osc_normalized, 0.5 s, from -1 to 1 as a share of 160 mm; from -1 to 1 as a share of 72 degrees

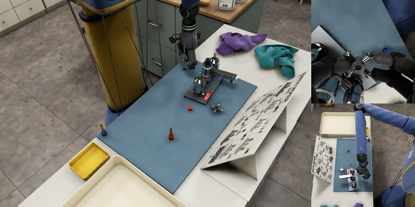R 528 11 110, 0 0 -100, -89 46 0, 31, tips 0 -28 158, 15 25 160, -15 25 160. Camera 1189 -670 885, -54 39 -74, 64 76 -7

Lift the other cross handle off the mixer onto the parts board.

[-0.113, -0.193, -0.381, 0.000, 0.000, 0.000, 0.80, 0.000, 0.000, 0.000, 0.000, 0.000, 0.000, 0.000, 0.000, 0.000]
